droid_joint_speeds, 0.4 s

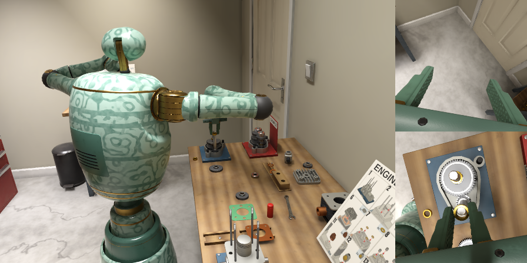R joints 89 52 -88 126 100 -90 -118, 440 -161 136, 22 18 -96, 65 -76 0, 21. L joints 46 96 -23 126 -123 72 16, 482 413 306, 70 -3 -72, -4 -100 -1, 79. Torso joints 298. Base. Camera -711 -938 691, 74 56 -37, 59 -81 -6

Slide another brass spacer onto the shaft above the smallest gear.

[-0.07, -0.01, -0.02, 0.00, -0.12, 0.03, 0.00, 0.99, 0.00, 0.00, 0.00, 0.00, 0.00, 0.00, 0.00, 0.28, 0.000, 0.000, 0.000, 0.000]
